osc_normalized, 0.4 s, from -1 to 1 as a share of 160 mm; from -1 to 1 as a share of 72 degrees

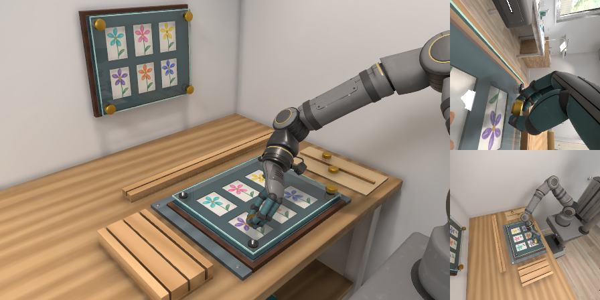R 406 123 52, 25 53 -81, -79 60 15, 17, tips 14 23 104, 20 54 106, 5 51 105. Base. Camera 12 585 511, 64 -62 -45, -68 -73 2

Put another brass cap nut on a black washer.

[0.000, 0.001, -0.004, 0.000, 0.000, 0.000, 0.55, -0.015, -0.106, 0.032, 0.012, 0.086, 0.026, 0.000, 0.022, 0.006, 0.000, 0.000, 0.000]
